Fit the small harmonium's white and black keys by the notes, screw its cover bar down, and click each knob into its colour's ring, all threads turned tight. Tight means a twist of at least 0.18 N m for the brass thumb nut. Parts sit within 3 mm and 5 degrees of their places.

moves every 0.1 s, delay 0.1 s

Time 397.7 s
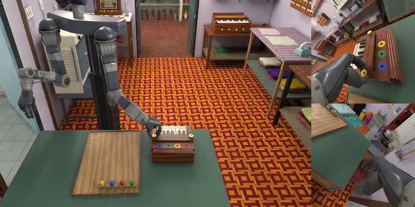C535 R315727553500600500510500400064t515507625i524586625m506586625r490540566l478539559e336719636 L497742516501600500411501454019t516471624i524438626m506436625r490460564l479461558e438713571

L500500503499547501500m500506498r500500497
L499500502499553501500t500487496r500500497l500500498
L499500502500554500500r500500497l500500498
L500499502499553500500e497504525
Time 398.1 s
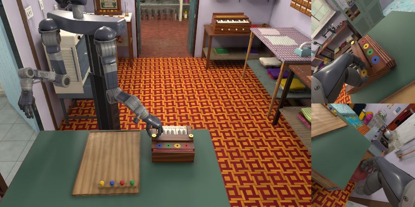C535 R315727553500600500510500400064t515507625i524586625m506586625r490540566l478539559e336719636 L497742516499600500401500517018t516470625i524438626m506436625r490460560l479460555e434718586

L500499502499551500500r500499498l500499498e506502518
L500500502499551500500
L500499502499552500500e518497499
L501499502499552501500i498508498r499499499l500499499
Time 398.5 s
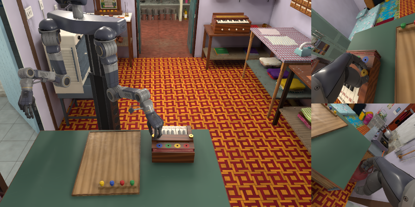C535 R315727553500600500510500400064t515507625i524586625m506586625r490540566l478539559e336719636 L497742517500600500442500582018t516470624i524438626m506436625r490459558l478459552e436719593

L501499502499553501500
L501499502499554501500
L501499502499555501500r500499499l500500499
L501498501500555501500e548477483
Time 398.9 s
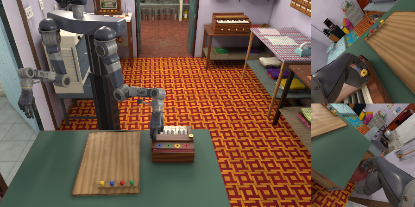C535 R315727553500600500510500400064t515507625i524586625m506586625r490540566l478539559e336719636 L497742517500600500518500598018t517470624i524437626m506436625r490458557l478458551e449715588

L501498501500554500500t497488496i499508497r500499499
L501498502500554500500
L501498502500553501500t494488497
L501497502500536501500
